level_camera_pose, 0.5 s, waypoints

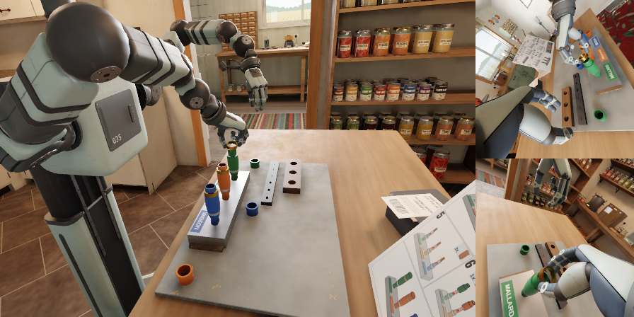R -39 297 687, -10 96 25, 93 0 37, 27, tips 13 19 105, 20 58 105, 5 58 105, -8 35 49. L 41 242 855, 1 100 1, -37 0 93, 39, tips 12 -13 105, 20 -65 106, 5 -65 105, -9 -34 55. Base. Camera 460, -3 45 89, 100 8 0
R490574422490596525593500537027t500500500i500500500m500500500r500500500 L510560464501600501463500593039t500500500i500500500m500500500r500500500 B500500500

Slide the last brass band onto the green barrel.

R490576422490596525593500537012t501508499i500497499m500495499 L510560464500600501463500593039i500501500r500500499
